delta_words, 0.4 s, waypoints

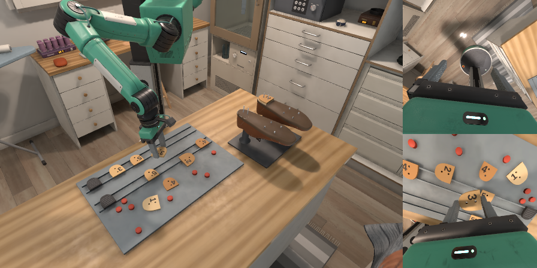R -157 688 706, 15 99 -8, -30 -3 -95, 53. L 233 426 1558, 0 100 0, -12 0 -99, 110. Base. Camera 797, 0 65 76, 100 0 0

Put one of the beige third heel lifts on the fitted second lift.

R right 126 up 43 away 77 tipaway 1 ccw 19 tipleft 3 close 10 L right 0 tipaway 0 B500500500
